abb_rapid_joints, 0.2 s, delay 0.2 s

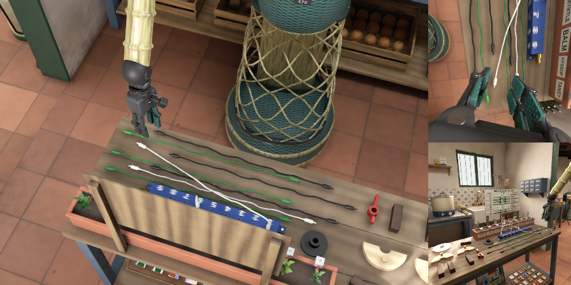R joints 144 21 -10 108 -8 -25 104, 715 -433 951, 16 7 -98, 88 -47 11, 44. Torso joints 642. Base. Camera 1556 -59 2308, -51 -10 -85, -18 98 0
MoveAbsJ [143.8,20.9,-9.8,107.7,-8.3,-25.4,103.8], vmax, fine, tool0;
g_MoveTo 44.0;
Set_torso [642.2];
Set_base [0.0,0.0,0.0];

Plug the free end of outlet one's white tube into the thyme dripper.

MoveAbsJ [135.8,18.3,-10.8,102.4,-13.2,-30.8,101.8], vmax, fine, tool0;
